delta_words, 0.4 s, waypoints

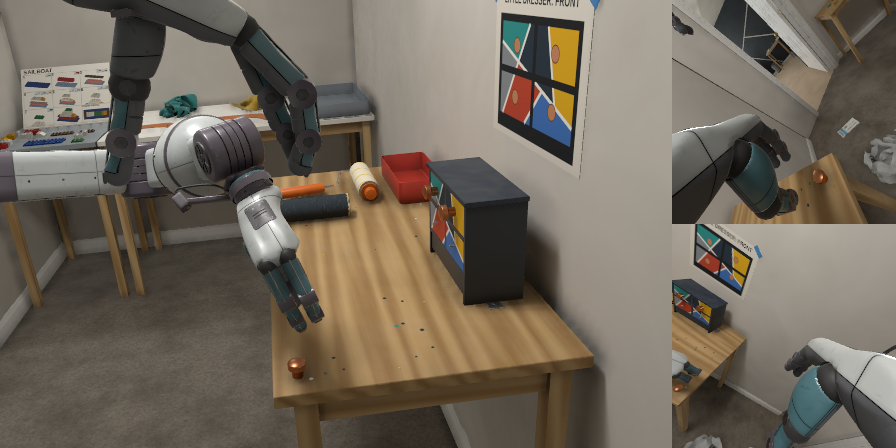R -110 122 458, 0 100 0, 99 0 10, 119, tips 21 -14 152, 30 130 154, 6 130 155. L -84 426 742, 32 95 4, -33 7 94, 45, tips 21 -25 153, 34 -91 155, 9 -91 155. Base. Camera 536, -3 38 93, 100 7 0

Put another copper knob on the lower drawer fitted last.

R right 0 tipaway 0t500500500 L left 10 down 37 near 18 tipnear 2 ccw 1 tipleft 18 close 1t500500500m500501500 B500500500
